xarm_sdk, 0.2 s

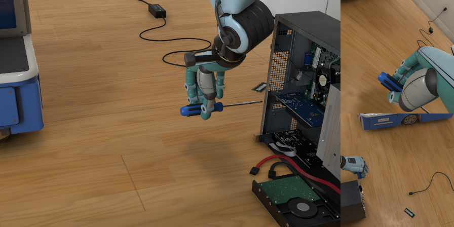R 439 604 96, -5 5 -100, -100 -7 5, 19, tips 18 38 148, 25 75 149, 4 74 149, -14 71 145, -33 71 130. Camera 1283 236 573, -83 29 -47, 32 95 3
arm.set_servo_cartesian([439.0, 604.3, 95.8, 177.3, 3.3, -86.0])
arm.set_gripper_position(138)
arm.move_thumb(18.3, 37.8, 148.0)
arm.move_index(25.3, 74.8, 149.3)
arm.move_middle(4.1, 73.6, 149.4)
arm.move_ring(-14.4, 71.2, 144.6)
arm.move_little(-32.6, 71.2, 129.9)

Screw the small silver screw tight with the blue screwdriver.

arm.set_servo_cartesian([438.1, 604.9, 96.5, 181.4, 3.0, -85.8])
arm.set_gripper_position(22)
arm.move_thumb(17.7, 51.0, 144.0)
arm.move_index(24.9, 67.7, 147.4)
arm.move_middle(4.4, 68.5, 147.5)
arm.move_ring(-14.2, 69.8, 144.5)
arm.move_little(-32.5, 71.2, 129.9)
